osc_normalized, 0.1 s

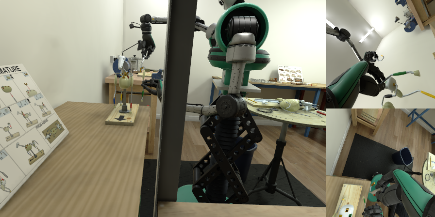R 490 -193 1156, 4 55 -84, -25 -81 -54, 4, tips 15 37 124, 25 56 125, 6 56 125, -10 43 56, -22 42 51. L 443 -32 1008, 97 -2 22, 14 85 -50, 1, tips 15 -38 124, 23 -55 125, 6 -54 126, -10 -43 56, -22 -42 51. Base. Camera 177 1103 1190, 12 -96 -26, -99 -15 7

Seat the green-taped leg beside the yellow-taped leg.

[0.000, 0.000, 0.000, 0.000, 0.000, 0.000, 1.00, 0.000, 0.000, 0.000, 0.000, 0.000, 0.000, 0.000, 0.000, 0.000, 0.000, 0.000, 0.000, 0.000, 0.000, 0.000, 0.031, -0.010, 0.000, 0.004, 0.034, 0.062, 1.00, 0.000, 0.000, 0.000, 0.000, 0.000, 0.000, 0.000, 0.000, 0.000, 0.000, 0.000, 0.000, 0.000, 0.000, 0.000, 0.000, 0.000, 0.000]
